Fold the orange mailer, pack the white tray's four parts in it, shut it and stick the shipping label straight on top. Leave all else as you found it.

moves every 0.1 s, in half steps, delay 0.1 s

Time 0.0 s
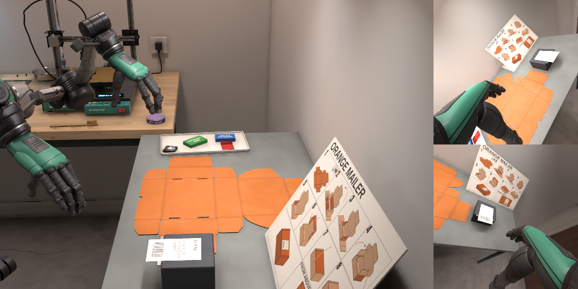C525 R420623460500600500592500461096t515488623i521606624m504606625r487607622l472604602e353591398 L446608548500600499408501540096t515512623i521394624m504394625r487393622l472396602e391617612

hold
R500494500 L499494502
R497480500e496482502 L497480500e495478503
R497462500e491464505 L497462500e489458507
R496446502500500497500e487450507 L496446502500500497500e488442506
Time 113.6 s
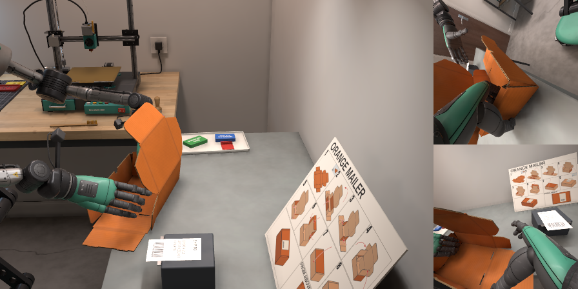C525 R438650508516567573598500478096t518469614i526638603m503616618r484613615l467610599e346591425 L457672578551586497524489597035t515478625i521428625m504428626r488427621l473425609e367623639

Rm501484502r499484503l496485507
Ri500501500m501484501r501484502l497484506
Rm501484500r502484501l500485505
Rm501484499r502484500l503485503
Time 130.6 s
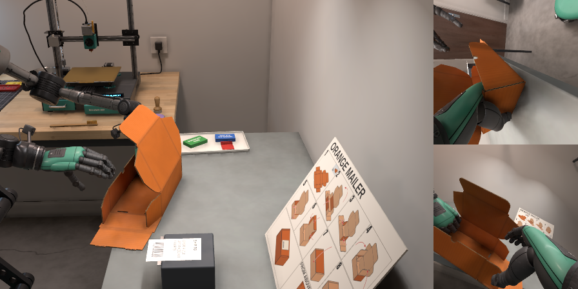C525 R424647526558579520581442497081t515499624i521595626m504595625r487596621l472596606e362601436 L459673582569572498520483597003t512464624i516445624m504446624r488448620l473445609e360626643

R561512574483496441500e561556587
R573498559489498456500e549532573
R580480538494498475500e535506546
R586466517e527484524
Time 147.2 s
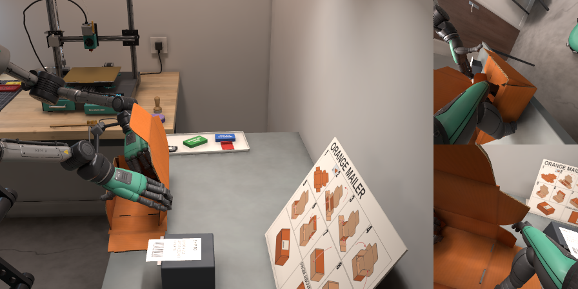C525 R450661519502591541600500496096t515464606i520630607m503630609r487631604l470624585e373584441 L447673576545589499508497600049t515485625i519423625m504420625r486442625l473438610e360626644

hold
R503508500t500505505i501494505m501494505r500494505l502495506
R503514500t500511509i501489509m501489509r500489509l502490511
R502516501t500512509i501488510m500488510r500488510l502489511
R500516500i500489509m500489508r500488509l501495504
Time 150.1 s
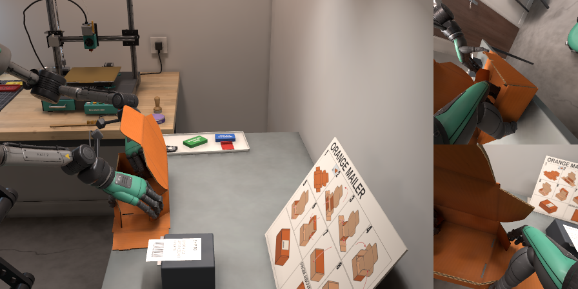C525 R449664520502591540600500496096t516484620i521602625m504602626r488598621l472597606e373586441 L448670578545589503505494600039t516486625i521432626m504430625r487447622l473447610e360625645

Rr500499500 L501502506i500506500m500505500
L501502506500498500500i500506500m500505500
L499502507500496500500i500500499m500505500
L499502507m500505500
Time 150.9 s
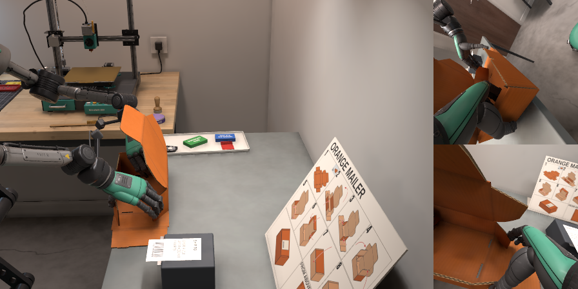C525 R449664520502591540600500496096t516483620i521603625m504602626r488597621l472597605e373586441 L448672581545589504501495600030t515484625i521437625m504443626r487448622l473447610e359625646

L499500504501496498500t502464490i499513495m500506496
L498500503t504456483i499519492m501510494r500496500
L500500500500498500500t502474490i500513495m501510495r501503499
L500500500500496500500t501484495i500511497m501511496r501503499l500503500
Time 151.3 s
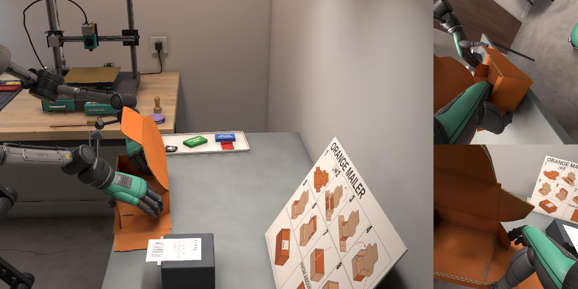C525 R449664520502591540600500496096t515483620i520603625m504602626r488597621l472597605e373586441 L448672582545589506499494600004t516463621i520444623m504446623r487444621l473443610e358625647

Lt501486495
L500500500t501483494i499512496m500512495r500501500l500505499
L502500501502498501500t501481493i499513496m500513495l500504499
hold
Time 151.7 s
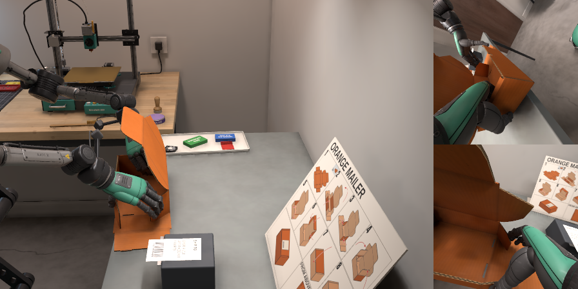C525 R449664520502591540600500496096t515483620i520603625m504602626r488597621l472597605e373586441 L448672582545589506497494600004t516465622i521446623m505447624r488447620l473446609e358625647

Lt501479492m500513494r500501500l500502500
hold
hold
Lt502473489i500513494m501513493r500502499
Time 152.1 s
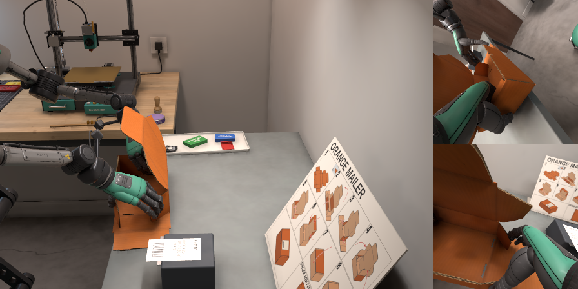C525 R449664520502591540600500496096t515483620i521603625m504602626r488597621l472597605e373586441 L448672582544589507497493600003t516467623i520447624m504449625r488448621l473449609e358625646

Lt502470487i499515492m502514492
L499498502i499515493
Lt500477491i500511495m499512493
Lt502473489i500513494m501513493
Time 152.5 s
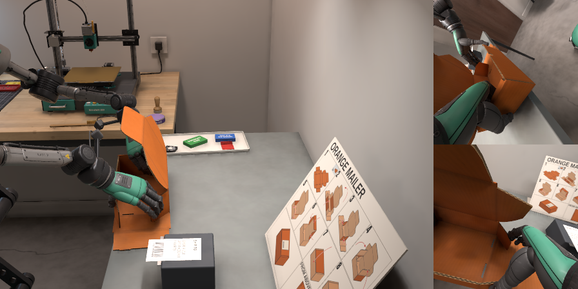C525 R449664520502591540600500496096t515483620i521603625m504602626r488597621l472597605e373586441 L448672582545589507497493600003t516466623i520448624m504449625r488449620l473449609e358625647

L498500499t500475490i496511495m502511494
Lm503512493
R497500500500502500500 L501500498499500494500t501474490i498512494
R492500501500506500500 L504500498501502486500t499481493i499509496m499511494r500499501
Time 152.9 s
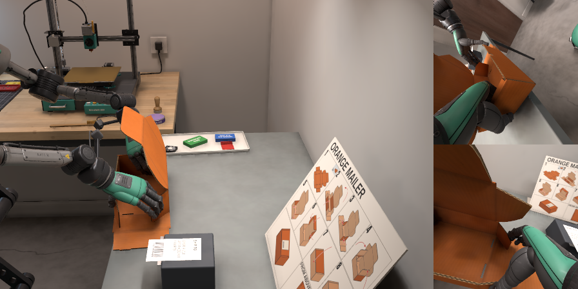C525 R449664520502591540600500496096t515483620i521603625m504602626r488597621l472597605e373586441 L448672582545589507497493600003t517467623i521448624m507450625r488450620l473449609e358626647

R486500502500510500500 L506500499502506478500t498486496i499505498m497508496
R482500501500510500500 L508498499503510474500t498488496m499509495
R484500500500510500500 L510500500502512471500i499504498
R486500502500510500500 L511498499502512471500t499489497m501508495
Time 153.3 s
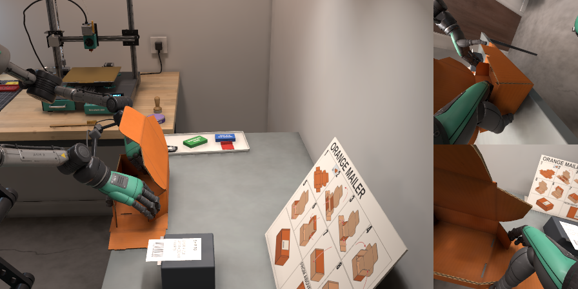C525 R447664520505591540599500490096t515483620i521603625m504602626r488597621l472597605e372588440 L450672582558581506501492600004t515468624i521448624m504449625r488449621l473449609e354626648

R492500501 L508498499503510474500i500503499
R494498501500502500500 L506496502502506476500t499490497
L502496504502504478500
L502496504501502480500
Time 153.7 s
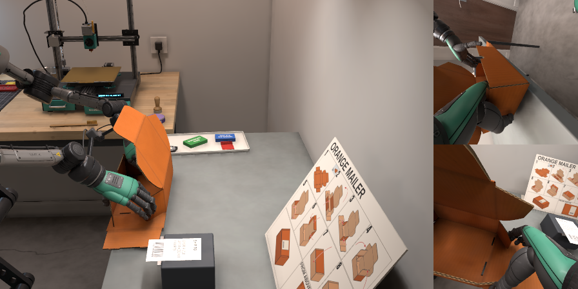C525 R445664520506591540599499486096t515483620i521603625m504602626r488597621l472597605e371588440 L452671582572569503505490599005t515468624i521448624m504450625r488448621l473449609e351627650

R500500500500500500500 L503500502500502484500
L500510503t499490498i500502499m501507496
L500518503t499489497i500503499
L499528504t499487497m501508496
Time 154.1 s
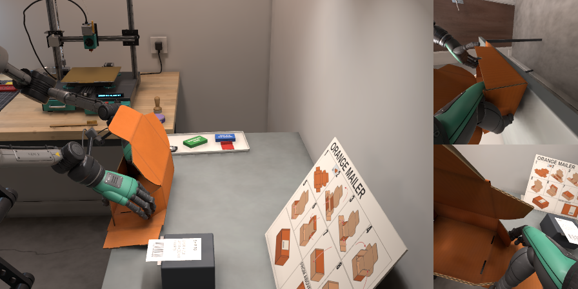C525 R445664520507591540599499486096t515483620i521603625m504602626r488597621l472597605e371588440 L452670582577563503505490599005t515469624i521448624m504450625r488448621l473449609e350628651

L499532504t500485495i500504498
L498532503t502482494i500505498m500505498
L496532505
L496532505
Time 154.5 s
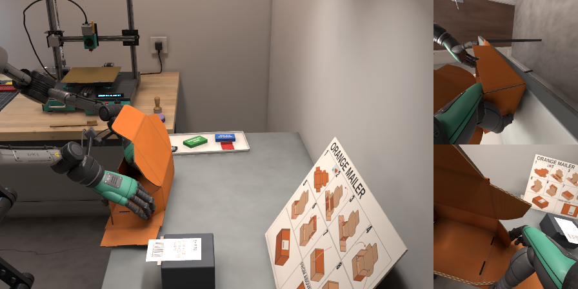C525 R445664519507591540599499486096t515483620i520603625m504602626r488597621l472597605e371588440 L453671582576565503504490599004t515468624i521448624m504449626r488448621l473449609e350628650

hold
L496530505501502493500
Rt499500500
hold
hold
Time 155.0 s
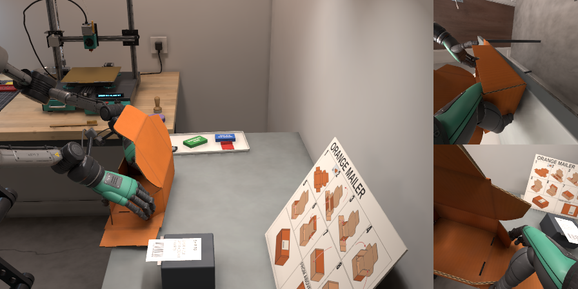C525 R445664520506591540599499486096t515482620i520603625m504602626r488597621l472597605e371588440 L453671582575566503505489599004t515468624i521447624m503449626r488448621l473449609e351628650

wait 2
R502500504
R501500506
hold
Rt501500500
hold
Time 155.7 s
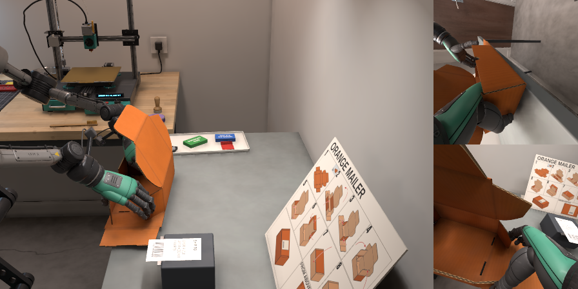C525 R445664520507591540599499486096t515482620i520603625m504602626r488597621l472597605e371588440 L453671582575566503505490599004t515468624i521447624m503449626r488448621l473449609e351628650

R503502502
L496522505
R506500502 L499516504
R509500502 L507512503
R512500502e508492506 L513510503
R514500501 L519510502
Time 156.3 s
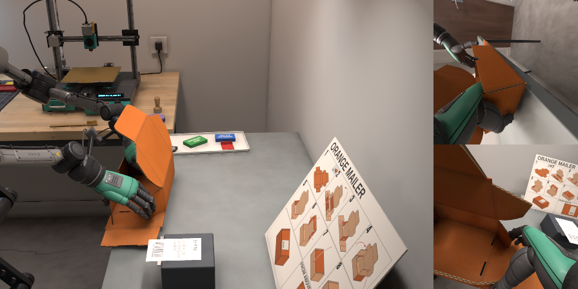C525 R446664520506591540599499486096t515482620i520603625m504602626r488597621l472597605e372588440 L453671582575566504505489599004t516467624i521447624m503449626r488448621l473449609e351628650

R517500501 L524510502
R516502500t500501500 L524514502
R516502500 L522516502
R510500500 L513524500
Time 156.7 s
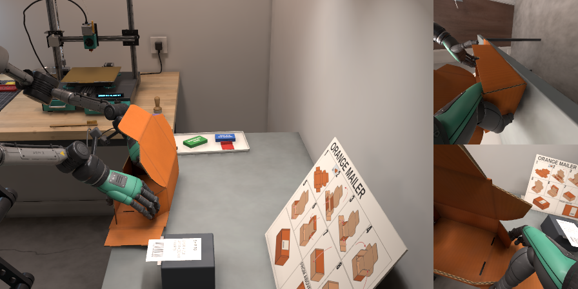C525 R448664520506591540599499486096t515482620i520603625m504602626r488597621l472597605e374587442 L457671582576565503505489599004t516467624i521447624m503449626r488448621l473449609e354627648

L507530501
L503536502
L500542503
L500544503
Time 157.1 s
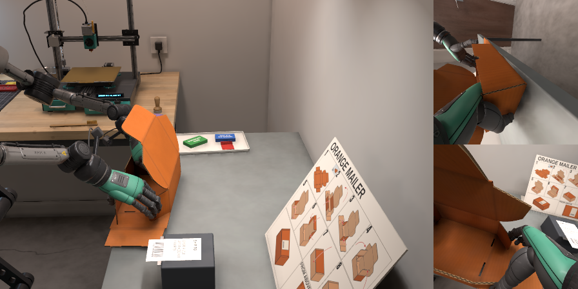C525 R449664520507591540599499486096t515482620i520603625m504602626r488597621l472597605e374587442 L458672582575566503505490599004t517467624i521447624m503449626r488448621l473449609e355627647

L500546503
hold
hold
hold
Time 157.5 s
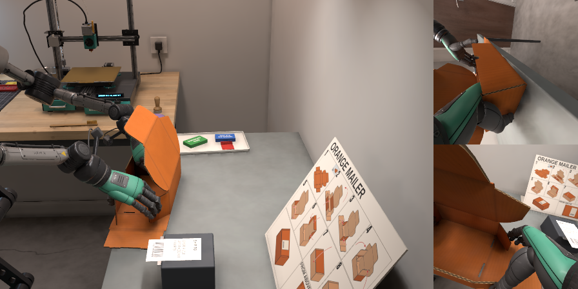C525 R449664520507591540599499486096t515483620i520603625m504602626r488597621l472597605e374587442 L458672582573568503505489599004t516467624i521447624m503448626r488448621l473449609e356627646

hold
hold
R506504502
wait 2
R506502502
hold
L498540503t500485495i499505498m501506497
L497534500500500490500t500487496i499504498m501505497
L497524500498500496500t500489497i499503499
L498514499498498506500t500490497i500502499m501505498
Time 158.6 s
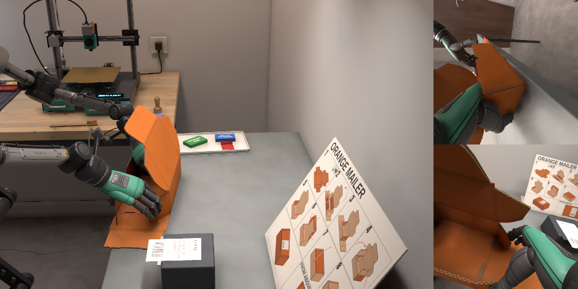C525 R449664520507591540599499486096t515482620i520603625m504602626r488597621l472597605e374588442 L458673582572569504505489599005t515467624i521447624m503448626r488448621l473449609e356627646

L501502498496496517500t501491497m501504498
L503498500493496528500t501492498
L503494500491496534500
L504496501487496536500t501492498i500501500
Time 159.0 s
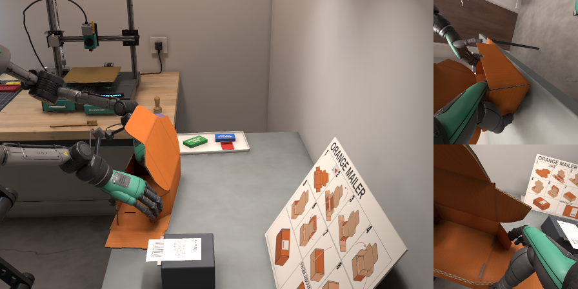C525 R449664520506591540599499486096t515482620i520603625m504602626r488597621l472597605e374588442 L458672582563578503505493600005t515468624i521447624m504448626r488448621l473449609e359626645

L504496501484498533500
L503498502485498522500m500503499r500499500
L500500503488498506500
L497502500492498488500
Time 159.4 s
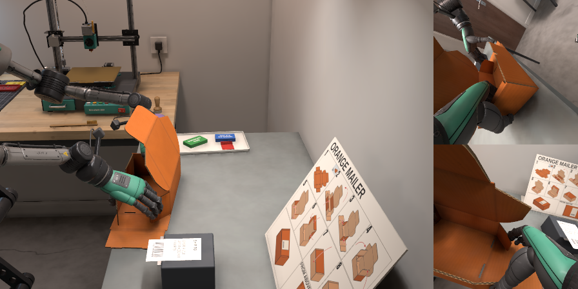C525 R450664520506591540599499486096t515482620i521603625m504602626r488597621l472597605e374587442 L458672582545589495504503600006t515469624i521447624m504448625r488447621l473448609e365624641

L497502500496498473500t501492498
L496500499498498468500
L496498499498498468500l501503499
L497502500497498478500
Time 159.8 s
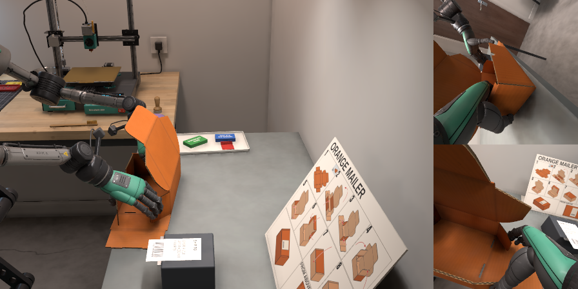C525 R450664520506591540599499486096t515482620i521603625m504602626r488597621l472597605e374587442 L458672582559580493504506600006t515469624i521447624m504448626r488447621l472447610e357628645

L500506500l502503499
L500510500
L498512499498500499500
L498510499
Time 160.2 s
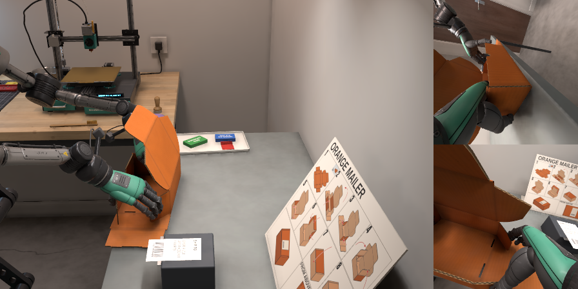C525 R450664520506591540599499486096t515482620i521603625m504602626r488597621l472597605e374587442 L458672582565576493504506600006t515469624i521447624m504448626r488446621l472447610e355629645

Lt502492498
L500510500500500500500l503503499
hold
hold
hold
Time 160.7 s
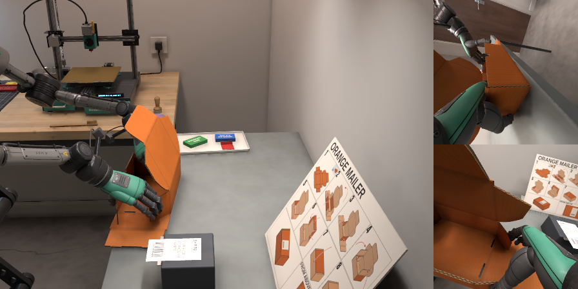C525 R449664520506591540599499486096t515482620i521603625m504602626r488597621l472597605e374587442 L458672582565576493504506600006t515469624i521447624m504448626r488446621l472447610e355629645

L500508500497504490500m500503499
L500506500498506480500
L502508501497504478500l502502499
L502514501497502478500t499491498l500502499
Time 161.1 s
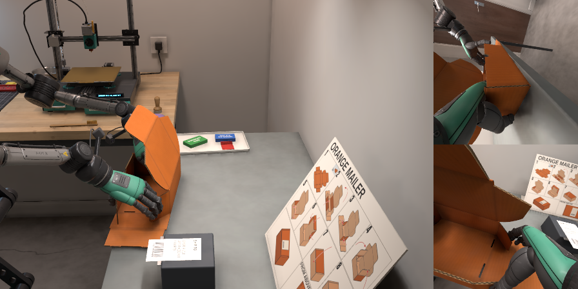C525 R449664520506591540599499486096t515482620i521603625m504602626r488597621l472597605e374587442 L458672582569572491506506600006t517469624i521448624m504448626r488447621l474448610e354629645

L502522501498502483500l499501499
L499532502m500503498l498500500
L499538502
L496542502
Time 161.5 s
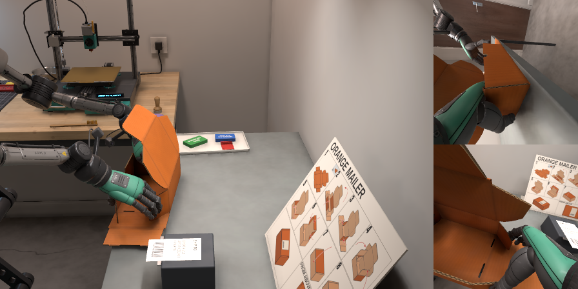C525 R449664520507591540599499486096t515482620i521603625m504602626r488597621l472597605e374587442 L459671582573568491506506600006t518469624i521448624m504448626r488447621l473447609e353630645

L496542502
hold
hold
hold
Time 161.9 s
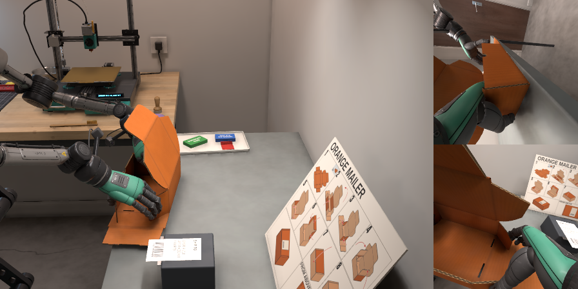C525 R449664520507591540599499486096t515482620i521603625m504602626r488597621l472597605e374587442 L459671582572569492506505600006t518469624i521447624m503448626r488447621l473447609e354630645

L496544502
L496546502
Rt499501501 L496548502
L496550499
